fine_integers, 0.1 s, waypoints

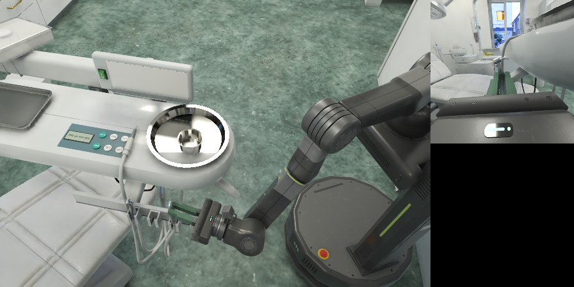R 5 802 837, 60 79 10, 79 -61 3, 12. Camera -451 855 1663, 60 -22 -77, -32 -95 2
526,80178,83680,-15661,-8049,-17601,1164

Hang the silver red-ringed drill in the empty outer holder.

847,79880,83883,-15758,-7758,-17374,16
